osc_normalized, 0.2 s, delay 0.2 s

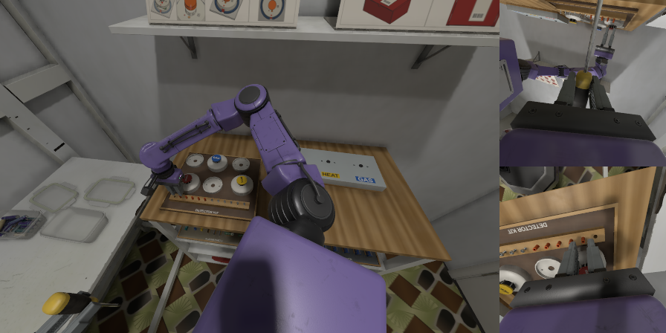R 513 -257 74, 0 0 -100, 94 34 -1, 20. L 397 80 193, 0 -100 -6, 100 0 0, 29. Base. Head -62 49. Camera 86 -69 646, 30 -58 -76, -89 -46 0

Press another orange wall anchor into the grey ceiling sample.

[0.003, -0.004, -0.107, 0.000, 0.000, 0.000, 0.57, 0.000, 0.000, 0.000, 0.000, 0.000, 0.000, 1.00, 0.000, 0.000, 0.000, 0.000, 0.000]
